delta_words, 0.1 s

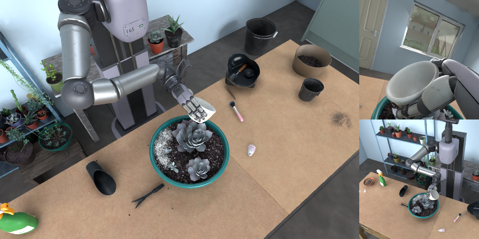R 72 668 479, 67 68 -28, 13 -49 -86, 81, tips 12 -5 104, 18 92 101, 3 86 106, -10 88 102. Camera 1644, 0 84 55, 100 0 0

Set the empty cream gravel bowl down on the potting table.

R right 43 down 24 away 48 tipaway 13 cw 1 tipright 13 close 15t499520501i500488504m500480499
